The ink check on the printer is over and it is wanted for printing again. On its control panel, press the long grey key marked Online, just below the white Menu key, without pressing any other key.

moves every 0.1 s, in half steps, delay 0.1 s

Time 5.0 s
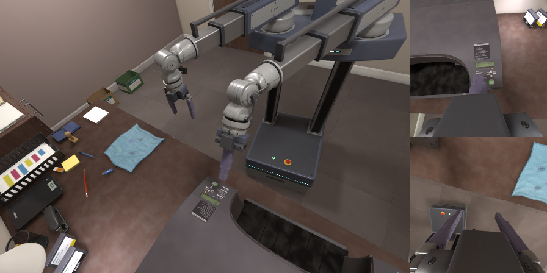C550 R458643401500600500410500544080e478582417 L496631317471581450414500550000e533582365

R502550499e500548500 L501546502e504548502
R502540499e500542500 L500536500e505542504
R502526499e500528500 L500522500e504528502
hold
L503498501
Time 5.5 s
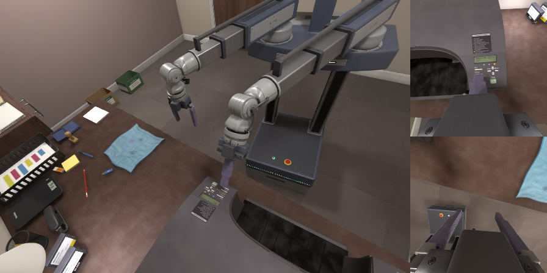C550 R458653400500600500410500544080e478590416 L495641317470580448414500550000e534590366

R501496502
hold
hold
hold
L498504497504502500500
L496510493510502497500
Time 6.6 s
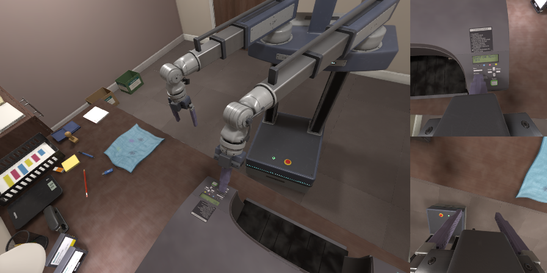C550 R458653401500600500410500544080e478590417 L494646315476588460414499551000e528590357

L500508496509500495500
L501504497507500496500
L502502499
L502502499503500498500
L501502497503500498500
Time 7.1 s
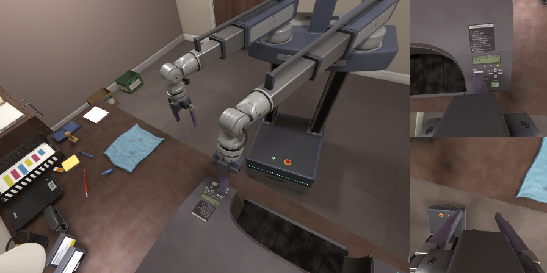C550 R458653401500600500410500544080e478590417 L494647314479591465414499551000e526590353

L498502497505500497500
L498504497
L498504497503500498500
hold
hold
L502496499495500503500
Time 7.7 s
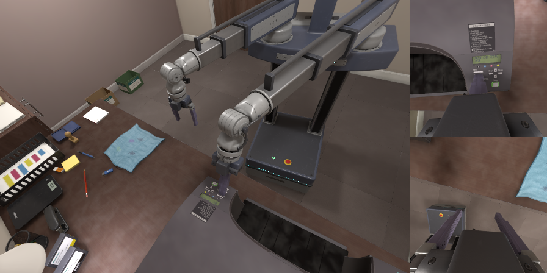C550 R459652401500600500410500544080e478590417 L494647314479592467414499551000e525590352

L506486506484500509540
L510470513474500515540
L516456523469500518540
L527452531469500518540
L535452537471500517540
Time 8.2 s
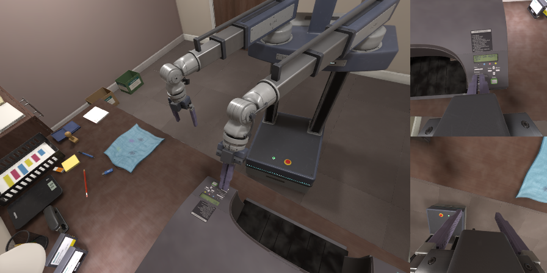C550 R458653401500600500410500544080e478590417 L496641318470580449414500551013e535590366

L544458544476500514540
L549468548483500510540
L547476542488500507540
L539484535492500507540
L524490521
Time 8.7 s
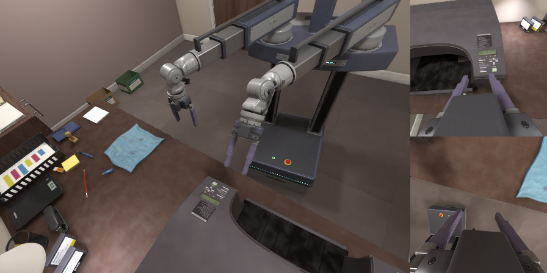C550 R458653401500600500410500544080e478590417 L506634328463570438414500551053e548590381

L509496508498500501500
hold
hold
hold
hold
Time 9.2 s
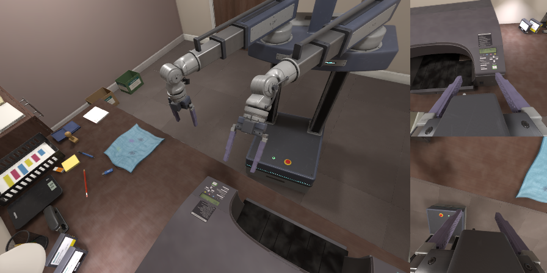C550 R458653401500600500410500544080e478590417 L508633329463569438414500551080e551590384

hold
L500498500
hold
hold
hold
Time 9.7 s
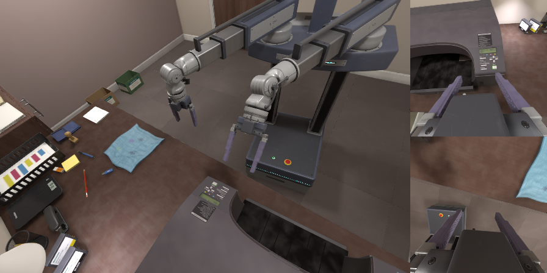C550 R458653401500600500410500544080e478590417 L508633329463569438414500551080e551590384

hold
hold
hold
hold
hold
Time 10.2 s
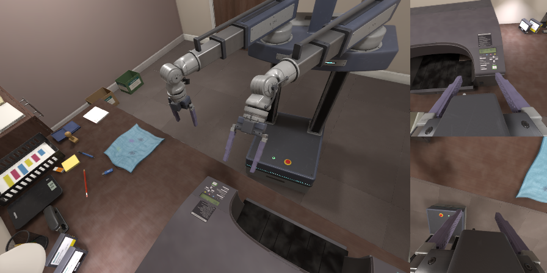C550 R458653401500600500410500544080e478590417 L508633329463569438414500551080e551590384

done
